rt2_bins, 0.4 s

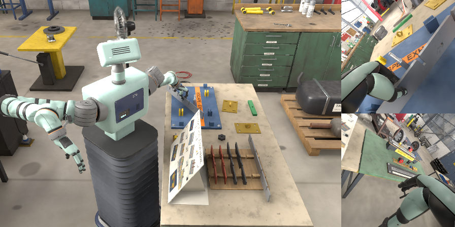R 255 -428 355, 0 0 -100, 100 0 0, 81, tips 13 -10 103, 18 89 104, 3 90 105. L -41 574 55, 0 -1 -100, -43 -90 0, 0, tips 14 -34 104, 15 -47 106, 4 -46 107. Base. Camera 1072 -806 1151, -55 61 -57, 74 67 0

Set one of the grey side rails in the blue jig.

0 128 128 128 128 128 128 0 128 128 128 128 128 128 128 128 128 128 128 121 128 128 128 255 128 128 128 128 128 128 128 128 128 128 128 128
